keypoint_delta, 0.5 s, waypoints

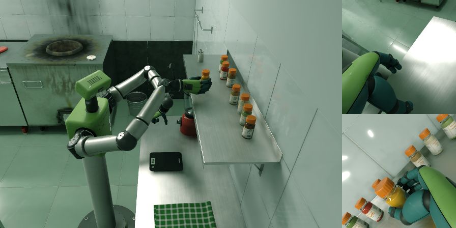R 196 697 1271, 67 9 73, 74 -7 -67, 35, tips 15 22 124, 21 72 125, 4 72 125, -13 71 121, -28 68 109. L -42 1159 1492, 22 97 6, 90 -18 -40, 70, tips 15 -4 124, 23 -89 125, 6 -89 125, -10 -40 66, -22 -39 59. Camera 2262, 2 59 81, 100 -3 0

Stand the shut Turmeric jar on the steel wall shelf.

R509501500511499491491501509t501534487i500484496m501489496r501494498l500500500 L500500501503499496496501500t500501500i500500500m500499499r500500500l501499500
